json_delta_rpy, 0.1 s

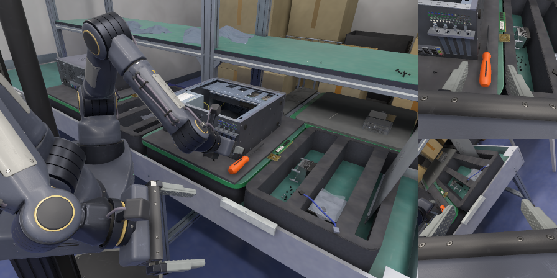R 351 -386 307, 83 32 -47, 5 -87 -50, 110. L 494 -2 233, 59 61 -53, 72 -69 0, 63. Camera 334 -728 672, 11 87 -49, 99 -12 2

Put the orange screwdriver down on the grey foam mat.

{"done": true}
